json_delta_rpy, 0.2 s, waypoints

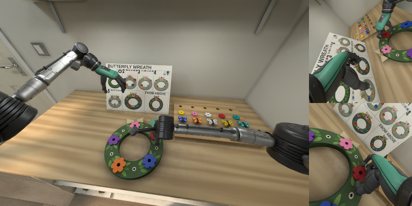R 448 20 25, -1 2 -100, 98 20 -1, 33, tips 16 14 109, 15 80 111, 6 44 64, -10 41 57, -22 41 51. L 620 251 178, 0 0 -100, -14 99 0, 78, tips 15 0 124, 21 -93 125, 4 -93 125, -12 -93 122, -27 -91 108. Base. Head 3 32. Camera 148 5 481, 78 4 -63, 5 -100 -1

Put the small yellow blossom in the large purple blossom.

{"right": {"position": {"x": 0.3, "y": 0.1, "z": 5.6}, "grip": 0.35, "thumb": {"thumb_x": -0.4, "thumb_y": -0.5, "thumb_z": 0.3}, "index": {"index_x": 0.7, "index_y": -1.2, "index_z": -1.1}, "middle": {"middle_x": 0.0, "middle_y": 0.0, "middle_z": 7.0}, "ring": {"ring_x": 0.0, "ring_y": -1.0, "ring_z": 7.0}, "little": {"little_x": 0.9, "little_y": -1.0, "little_z": 4.8}}, "left": {"position": {"x": -0.1, "y": -0.3, "z": -0.2}, "rotation": {"roll": 0.0, "pitch": 0.1, "yaw": -0.1}, "thumb": {"thumb_x": 0.0, "thumb_y": 0.4, "thumb_z": 0.1}, "index": {"index_x": -0.1, "index_y": 0.0, "index_z": -0.3}, "middle": {"middle_x": 0.1, "middle_y": 0.0, "middle_z": -0.1}, "ring": {"ring_x": 0.0, "ring_y": -0.2, "ring_z": 0.0}, "little": {"little_x": -0.8, "little_y": -3.4, "little_z": -1.7}}, "base": {"forward": 0.3, "left": -0.2, "turn_left": 0.0}}
